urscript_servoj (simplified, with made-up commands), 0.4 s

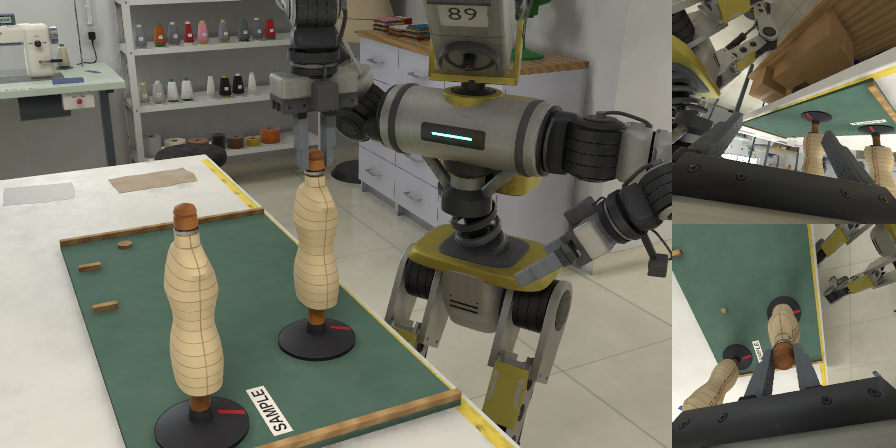R joints 150 10 -132 83 -28 84 164, 419 -62 303, 0 0 -100, -87 49 0, 26. L joints 92 101 -87 134 -45 68 -63, 265 222 158, 1 -74 -67, 100 1 1, 105. Torso joints 382. Base. Camera 1236 532 613, -77 -52 -38, -56 83 0
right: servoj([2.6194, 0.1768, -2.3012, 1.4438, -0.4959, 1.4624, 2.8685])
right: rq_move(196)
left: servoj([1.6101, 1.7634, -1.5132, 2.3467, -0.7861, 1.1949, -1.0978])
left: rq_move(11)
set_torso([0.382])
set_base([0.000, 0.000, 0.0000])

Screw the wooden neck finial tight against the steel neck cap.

right: servoj([2.6179, 0.1786, -2.2991, 1.4439, -0.4981, 1.4633, 2.8612])
right: rq_move(168)
set_base([0.000, 0.000, -0.0002])
